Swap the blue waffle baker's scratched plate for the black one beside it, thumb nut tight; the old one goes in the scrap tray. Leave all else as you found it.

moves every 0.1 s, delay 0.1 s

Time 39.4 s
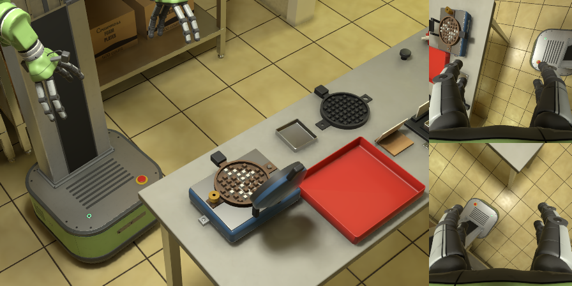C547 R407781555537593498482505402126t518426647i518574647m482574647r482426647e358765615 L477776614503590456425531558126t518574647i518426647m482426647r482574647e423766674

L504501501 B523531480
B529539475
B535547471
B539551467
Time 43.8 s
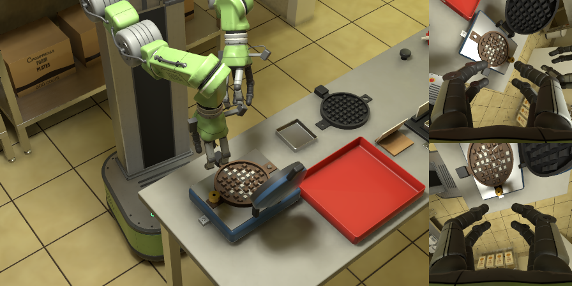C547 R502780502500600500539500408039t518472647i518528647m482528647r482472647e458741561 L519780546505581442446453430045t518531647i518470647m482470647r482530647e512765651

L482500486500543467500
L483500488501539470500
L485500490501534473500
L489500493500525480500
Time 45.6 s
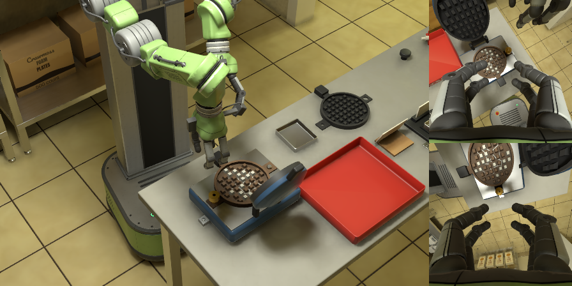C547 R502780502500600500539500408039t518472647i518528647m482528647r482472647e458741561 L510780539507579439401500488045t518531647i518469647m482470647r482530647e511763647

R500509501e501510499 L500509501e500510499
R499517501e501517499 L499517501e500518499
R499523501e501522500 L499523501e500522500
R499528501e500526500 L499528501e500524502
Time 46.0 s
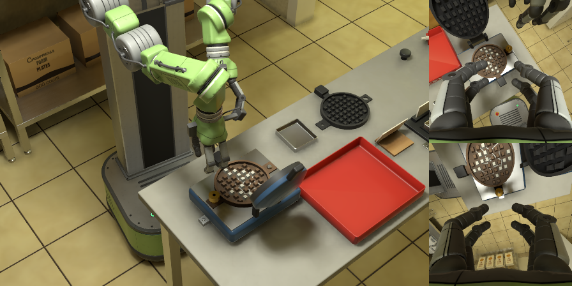C547 R502787502500600500539500408039t518472647i518528647m482528647r482472647e458747561 L510787539507579439401500488045t518531647i518469647m482470647r482530647e511770648

R500527501e501526500 L500527501e500524501
R500524501e501525499 L500525501e500525500
R500522501e501523499 L500522501e500524499
R499522501e501523499 L499522501e500523499
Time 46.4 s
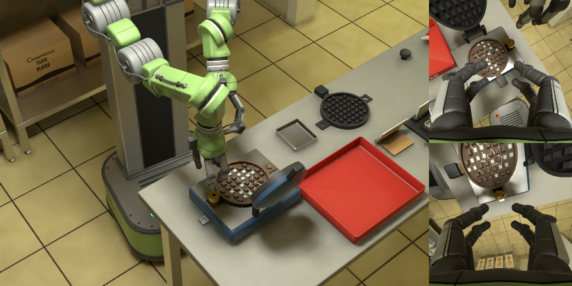C547 R502798502500600500539500408039t518472647i518528647m482528647r482472647e458758561 L511798539507579439401500488045t518531647i518469647m482470647r482530647e511780648

R499522501e501523499 L499522501e500523499
R499522501e501523499 L499522501e500524499
R499521501e501522499 L500522501e500523499
R499521501e501522499 L500521501e500522499
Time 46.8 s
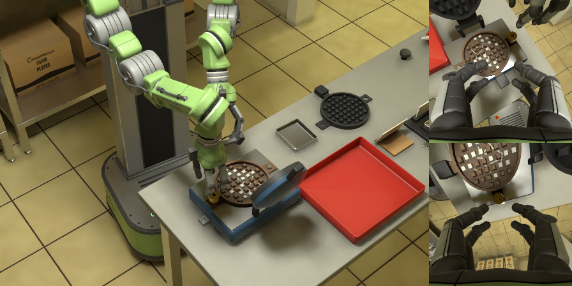C547 R502807502500600500539500408039t518472647i518528647m482528647r482472647e458767561 L510807539507579439401500488045t518531647i518469647m482470647r482530647e511789648

R500518501e501520499 L500518501e500521498
R500511501e502514499 L499511501e500517497
hold
hold
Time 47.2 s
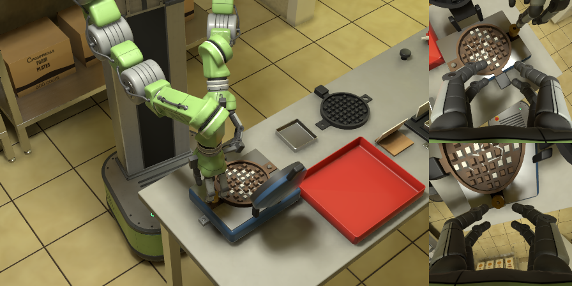C547 R502812502500600500539500408039t518472647i518528647m482528647r482472647e458773561 L510812539507579439401499488045t518531647i518469647m482470647r482530647e511796647

hold
L500501501
hold
R499502501500501500500t500501500i500498500m500498500r500502500
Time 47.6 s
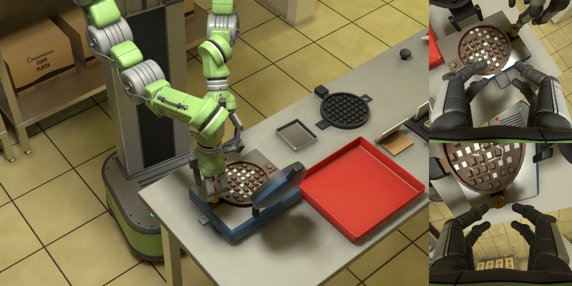C547 R502812502500600500539500408039t518472647i518528647m482528647r482472647e458773561 L510812540507579439401499488045t518531647i518469647m482470647r482530647e511796647

R498506503500507500500t500505499i500492498m500492498r500508498
R496512505499514500500t500501500i500498500m500498500r500502500
R495519506499518500500
R495523505500517500500
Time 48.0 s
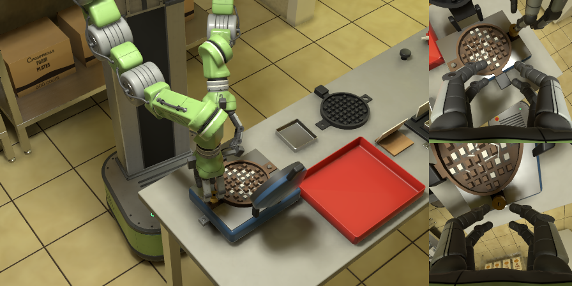C547 R501817504500600500523500403034t518474646i518524646m482524646r482476646e457778563 L510812539507579439401499488045t518531647i518469647m482470647r482530647e511796647

R497521503500510500500r500498500
R499515502i500501500m500501500
R500507501
R500501501500500500500
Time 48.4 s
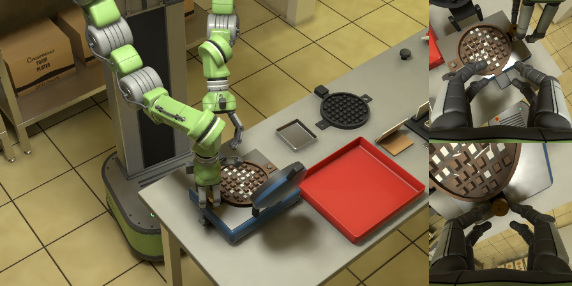C547 R500824504500600500515500401036t518474647i518526647m482526647r482474647e456782564 L510813539507579439401499488045t518531647i518469647m482470647r482530647e511796647

hold
hold
Rt500504500i500496500m500496500r500504500
Rt500509500i500490500m500490500r500509500
R499500500500499500500t500512500i500488500m500488500r500512500
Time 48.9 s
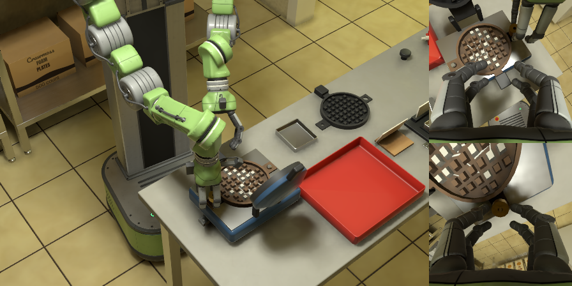C547 R500824504500600500514500401029t518478647i518523647m482523647r482477647e456782564 L510812539507579439401500488045t518531647i518469647m482470647r482530647e511796647

R499499500500498500500t500506500i500495500m500495500r500505500
R499499500500496500500t500513494i500481491m500483492r500517492
R500500500500493500500t500526486i500463478m500468480r500532481
R500500499499489500500t500534479i500452466m500459470r500541471
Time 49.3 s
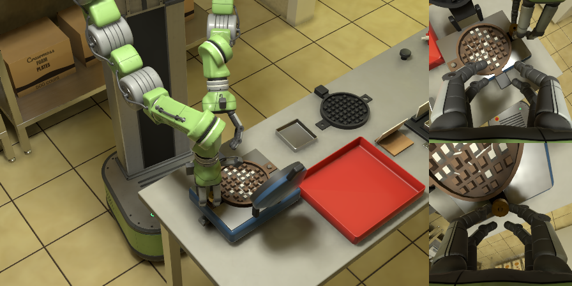C547 R500824504500600500519500402022t519481647i518519647m482509643r482490643e456782564 L510812540507579439401499488045t518531647i518469647m482470647r482530647e511796647

R500499499499484500500i500454468m500470478r500530478
R501498497500475500500t500535479i500452467m500468477r500531478
R502498496500466500500t500535480m500468478
R504498495500455500500
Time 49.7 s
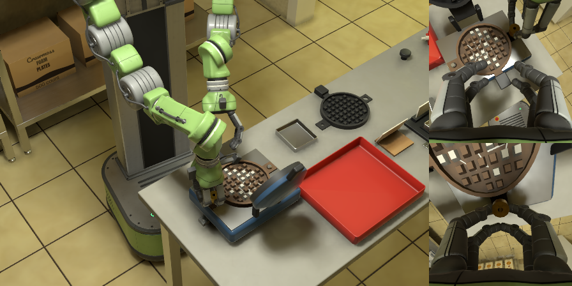C547 R501824503500600500552500414020t519482646i518519646m482504640r482495640e456780563 L510812539507579439401500488045t518531647i518469647m482470647r482530647e511796647

R506498495500446500500
R507498496500441500500
R508498498500439500500
R509498500500439500500
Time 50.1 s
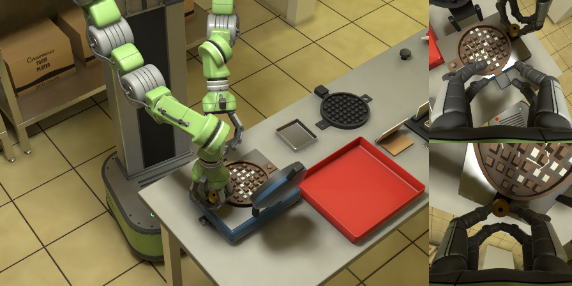C547 R503824501499600500597500477020t519482646i518519646m482504641r482495641e458777561 L510813539507579439401500488045t518531647i518469647m482470647r482530647e511796647

R509499502500439500500
R508499504500439500500
R507499506500440500500
R506499507500440500500
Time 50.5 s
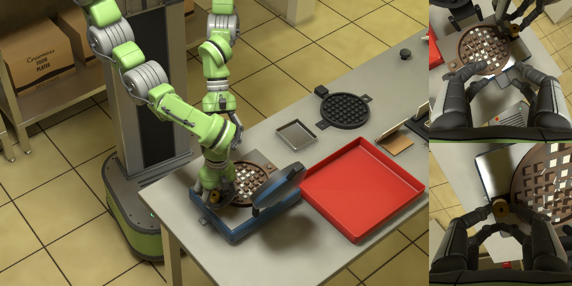C547 R507824501500600499581500559020t519482646i518519646m482504641r482495641e460773562 L510813539507579439401500488045t518531647i518469647m482470647r482530647e511796648

R504499509500439500500
R502499510500440500500
R501499510500440501500
R499499510500439501500
